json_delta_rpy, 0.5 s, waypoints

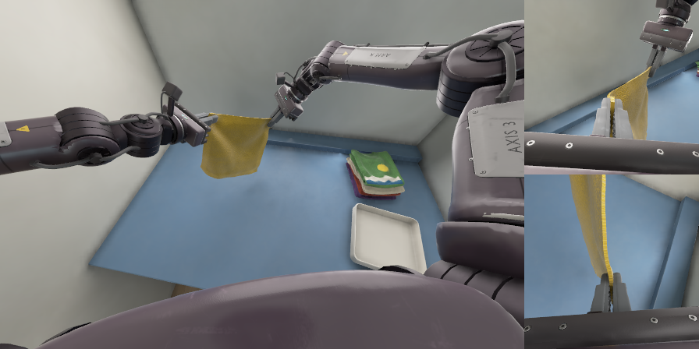R 654 -126 284, 5 60 -80, 97 15 18, 3. L 580 64 378, 73 -56 -38, -67 -68 -29, 3. Base. Camera 130 -11 689, 59 -9 -81, -16 -99 0

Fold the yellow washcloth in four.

{"right": {"position": {"x": 22.8, "y": -9.7, "z": 22.0}, "rotation": {"roll": -12.6, "pitch": -7.8, "yaw": 6.5}}, "left": {"position": {"x": 12.2, "y": 13.2, "z": -45.0}, "rotation": {"roll": -0.9, "pitch": -0.9, "yaw": -15.8}, "grip": 0.04}}
